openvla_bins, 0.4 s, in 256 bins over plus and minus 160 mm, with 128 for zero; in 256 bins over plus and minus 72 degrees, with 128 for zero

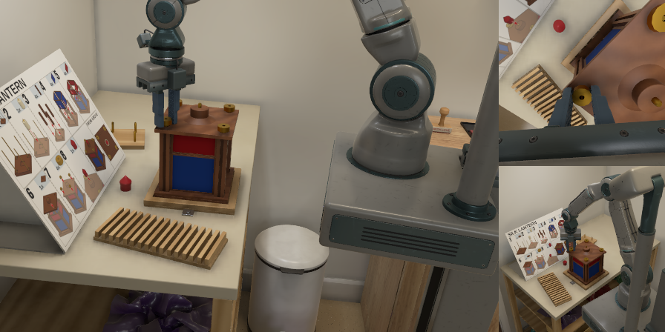R -172 -97 1133, -7 90 44, 72 -26 65, 24. Base. Camera 619, 8 -89 -44

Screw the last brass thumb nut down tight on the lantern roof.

128 128 129 122 209 168 0 128 128 128
